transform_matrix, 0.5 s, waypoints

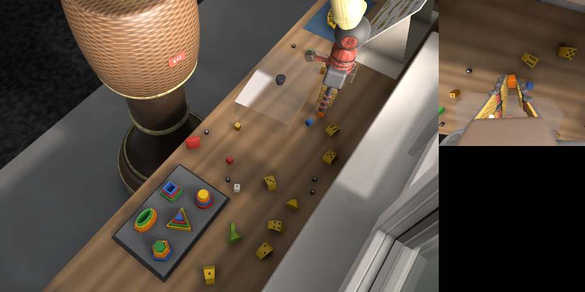R 568 272 818, -1 0 -100, 41 -91 0, 19. Base. Camera 859 -409 1684, -39 34 -85, 68 74 -2
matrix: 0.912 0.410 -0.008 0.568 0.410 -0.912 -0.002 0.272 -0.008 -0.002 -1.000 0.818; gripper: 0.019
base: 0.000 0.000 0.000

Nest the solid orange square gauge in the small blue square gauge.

matrix: 0.914 0.406 -0.007 0.567 0.406 -0.914 -0.002 0.265 -0.007 -0.001 -1.000 0.862; gripper: 0.000
